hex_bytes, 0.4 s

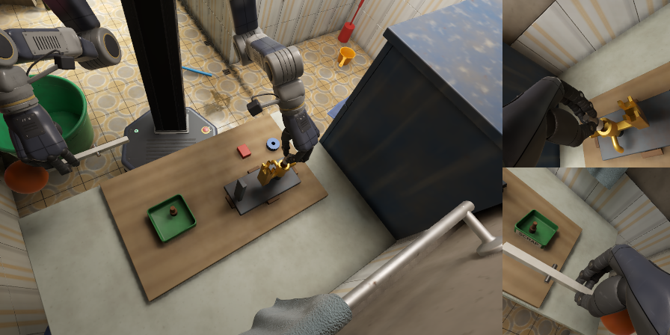R -313 580 286, 0 100 0, 53 0 -85, 7, tips 15 33 125, 24 54 126, 6 55 125, -10 43 56, -22 42 51. L 194 613 361, 0 100 0, -66 0 75, 2, tips 15 -38 124, 24 -55 125, 6 -55 125, -10 -43 56, -22 -41 51. Base. Camera 783, 13 88 45, 99 -15 0

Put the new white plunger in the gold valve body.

800800800800800800FFF80080080080080080080080080080080080080080080080880381E800800800FFF800800800800800800800800800800800800800800800800800800
